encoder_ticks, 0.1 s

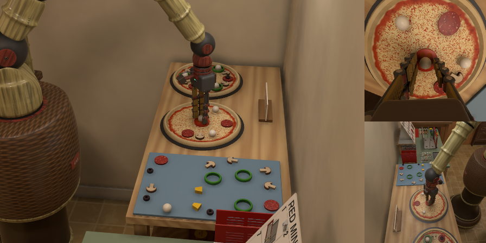R joints -33 33 33 80 0 33 -7, 550 332 45, 0 0 -100, 64 -77 0, 35. Torso joints 335. Base. Camera 827 -1168 1042, -19 81 -56, 97 22 0
1677,2424,2425,2957,2045,2428,1967,35,335,0,0,2048

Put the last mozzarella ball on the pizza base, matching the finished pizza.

1686,2387,2420,2980,2045,2445,1958,35,335,0,0,2048
